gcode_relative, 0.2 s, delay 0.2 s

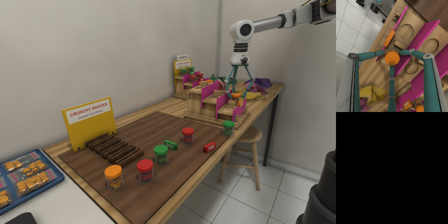R 414 -315 113, 1 1 -100, 100 8 1, 55, tips 0 -34 199, 30 17 199, -29 17 199. Base. Camera 112 537 370, 62 -70 -36, -76 -65 -6

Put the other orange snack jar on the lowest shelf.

G91 G1 X3.0 Y32.9 Z19.0 A0.1 B0.0 C0.4 S62.1
